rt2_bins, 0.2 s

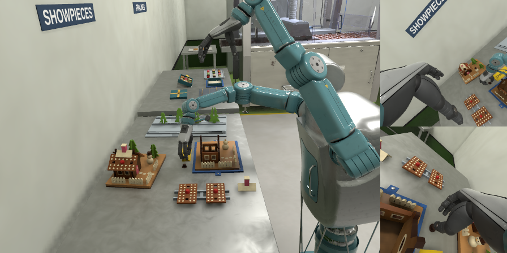R 647 -145 70, -1 0 -100, 35 94 -1, 27, tips 15 26 124, 24 67 125, 6 68 125. L 496 9 524, 6 0 -100, -100 0 -6, 96, tips 15 12 123, 21 -106 124, 4 -106 125. Base. Camera 530 1039 711, 7 -92 -39, -100 -5 -6

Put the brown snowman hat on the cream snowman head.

0 136 123 112 129 128 108 184 128 128 128 128 128 128 128 128 128 128 128 128 128 128 128 0 128 128 128 128 128 128 128 128 128 128 128 128
